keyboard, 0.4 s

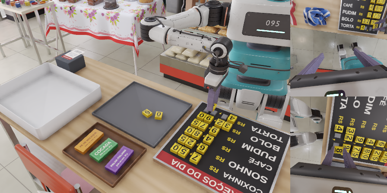R 245 655 773, 0 100 1, -56 1 -83, 35. L 576 414 748, 0 100 0, -93 0 36, 128. Base. Camera 1573, -3 61 79, 100 5 0

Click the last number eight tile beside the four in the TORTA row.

R> d47 f11 s18 e2 x10
